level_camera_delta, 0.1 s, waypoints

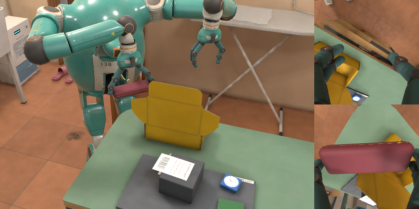R -87 669 1014, 5 99 -13, 91 0 41, 126, tips 0 -84 140, 12 83 141, -12 82 141. L 207 624 1143, 0 100 1, 98 0 21, 79, tips 0 48 146, 12 -48 147, -12 -48 147. Base. Camera 844, 1 59 81, 100 -1 0

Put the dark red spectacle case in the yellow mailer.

R501500500500500500500t500508504i500495502m500494503 L500500499499500500501t500500500i500500500m500500500 B506554453
